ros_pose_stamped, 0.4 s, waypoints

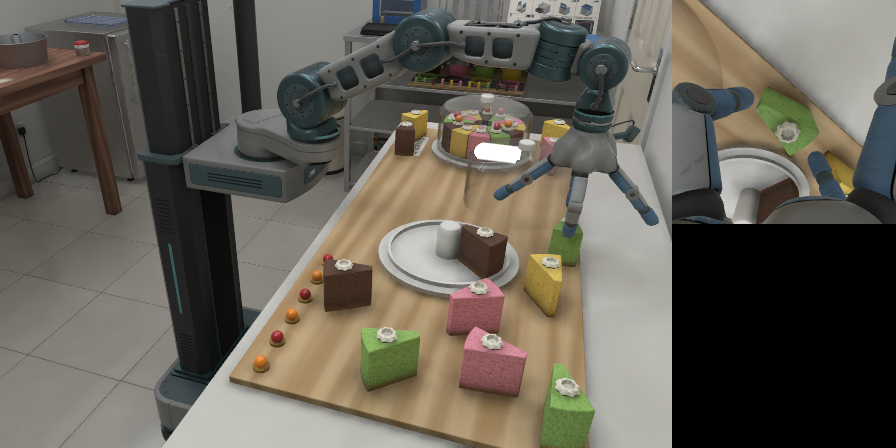R 720 -163 98, 0 0 -100, -6 -100 0, 89, tips 0 -54 157, 124 0 138, 0 54 157, -124 0 138. Base. Camera 619 -1132 574, -28 82 -49, 95 33 0
pose: {position: {x: 0.7198, y: -0.1631, z: 0.0978}, orientation: {x: 1.000, y: -0.028, z: 0.001, w: 0.000}}
gripper: {position: 0.0885}
thumb: {thumb_x: 0.0000, thumb_y: -0.0540, thumb_z: 0.1571}
index: {index_x: 0.1237, index_y: 0.0000, index_z: 0.1383}
middle: {middle_x: 0.0000, middle_y: 0.0535, middle_z: 0.1574}
ring: {ring_x: -0.1238, ring_y: 0.0000, ring_z: 0.1383}
base: {forward: 0.0000, left: 0.0000, turn_left: 0.000}

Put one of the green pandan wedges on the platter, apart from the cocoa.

pose: {position: {x: 0.7200, y: -0.1630, z: 0.0806}, orientation: {x: 1.000, y: -0.024, z: 0.001, w: 0.000}}
gripper: {position: 0.0891}
thumb: {thumb_x: 0.0000, thumb_y: -0.0542, thumb_z: 0.1572}
index: {index_x: 0.1234, index_y: 0.0000, index_z: 0.1383}
middle: {middle_x: 0.0000, middle_y: 0.0536, middle_z: 0.1574}
ring: {ring_x: -0.1234, ring_y: 0.0000, ring_z: 0.1383}
base: {forward: 0.0001, left: 0.0000, turn_left: 0.000}
